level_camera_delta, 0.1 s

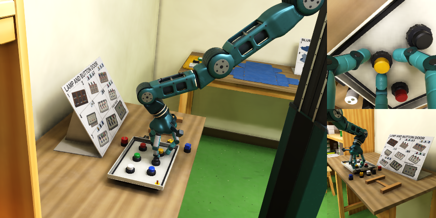R 48 651 1042, 0 100 0, -99 0 -15, 38, tips 0 -27 153, 24 14 153, -24 14 152. Base. Camera 696, 4 42 91, 100 -9 0

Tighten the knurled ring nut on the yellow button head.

R500499499501447500499i500500500m500500500 B500500500
